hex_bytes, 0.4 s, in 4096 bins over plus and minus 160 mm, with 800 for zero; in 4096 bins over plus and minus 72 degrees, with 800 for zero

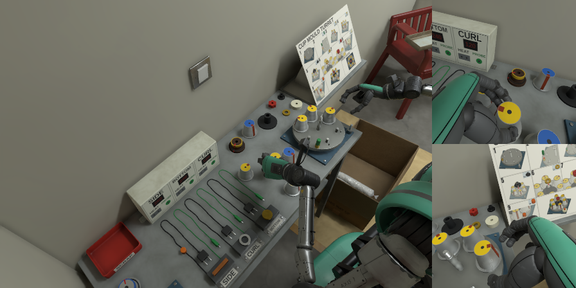R 449 871 853, -68 71 -20, -27 1 96, 54, tips 15 12 125, 24 81 125, 6 81 125, -10 40 66, -21 39 59. L 126 888 625, 17 71 68, 97 0 -24, 35, tips 15 -18 124, 25 -67 125, 6 -69 125, -10 -40 59, -21 -39 54. Base. Camera 1000, -8 78 62, 100 10 0

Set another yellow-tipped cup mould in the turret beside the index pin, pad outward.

8008008008008008006E9800800800800800800800800800800800800800800800BAC9549A18218017E0CA180C8077FF8008008008008008008018017F37FC7F37F6800800800
